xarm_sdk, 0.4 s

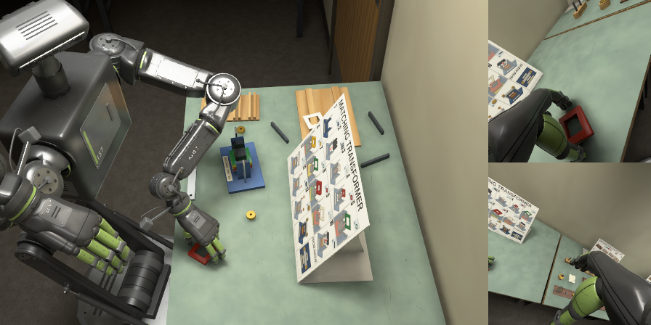R 287 -400 499, 0 0 -100, 100 0 0, 96, tips 15 -12 123, 21 106 124, 4 106 125, -13 107 122, -28 104 102. L 340 -110 16, 0 0 -100, -93 38 0, 79, tips 15 0 125, 24 -94 125, 6 -94 126, -9 -40 66, -21 -39 59. Base. Camera 673 -770 1234, -18 62 -77, 98 21 -6
right.set_servo_cartesian([286.7, -400.5, 499.2, -179.9, -0.1, 90.0])
right.set_gripper_position(850)
right.move_thumb(15.0, -12.1, 123.1)
right.move_index(21.1, 105.7, 124.2)
right.move_middle(4.0, 106.3, 125.3)
right.move_ring(-12.5, 106.7, 121.6)
right.move_little(-28.2, 104.4, 102.2)
left.set_servo_cartesian([340.4, -109.8, 15.8, 179.8, -0.1, -112.3])
left.set_gripper_position(701)
left.move_thumb(14.6, 0.3, 124.8)
left.move_index(23.8, -93.7, 125.5)
left.move_middle(6.0, -94.1, 125.6)
left.move_ring(-9.5, -39.9, 65.5)
left.move_little(-21.1, -38.6, 59.1)
base.move(0.0, 0.0, 0.0)

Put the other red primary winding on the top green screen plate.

right.set_servo_cartesian([286.8, -400.5, 499.2, -180.0, -0.1, 90.0])
right.move_thumb(14.9, -12.0, 123.1)
right.move_index(21.1, 105.6, 124.3)
left.set_servo_cartesian([340.6, -109.6, 16.0, 179.8, -0.1, -112.3])
left.set_gripper_position(509)
left.move_thumb(14.6, -9.7, 124.8)
left.move_index(23.8, -81.7, 125.5)
left.move_middle(6.0, -81.3, 125.7)
left.move_ring(-9.6, -39.9, 65.3)
left.move_little(-20.9, -38.6, 59.2)
base.move(0.1, 0.0, 0.0)
